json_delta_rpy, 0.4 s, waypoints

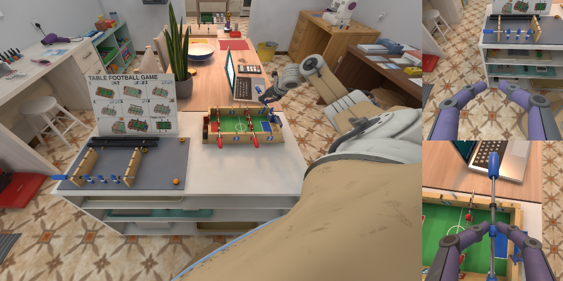R 436 -709 161, 46 -31 -83, -56 -83 0, 5, tips 0 -11 145, 0 11 146. L 407 381 209, 63 -44 -64, -57 -82 0, 17, tips 0 17 146, 0 -17 146. Base. Head -40 48. Camera 78 -52 647, 51 -43 -74, -64 -77 0

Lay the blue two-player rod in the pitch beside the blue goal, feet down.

{"right": {"position": {"x": -2.0, "y": -20.5, "z": -43.6}, "rotation": {"roll": -0.7, "pitch": 0.1, "yaw": -4.9}, "grip": 0.00, "thumb": {"thumb_x": 0.0, "thumb_y": 25.2, "thumb_z": -14.4}, "index": {"index_x": 0.0, "index_y": -35.3, "index_z": -23.3}}, "left": {"position": {"x": -0.1, "y": 0.0, "z": -0.2}, "thumb": {"thumb_x": 0.0, "thumb_y": 0.2, "thumb_z": 0.1}, "index": {"index_x": 0.0, "index_y": -0.3, "index_z": 0.1}}}
